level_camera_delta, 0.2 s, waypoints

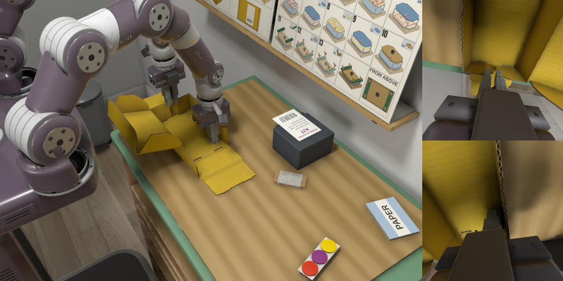R -41 790 893, 0 100 0, 85 0 53, 0. L -165 739 1017, 1 100 1, -85 1 -53, 12. Base. Camera 814, -4 67 74, 100 6 0

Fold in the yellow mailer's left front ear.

R486498492500500500500 L498508500499500501501 B500500500
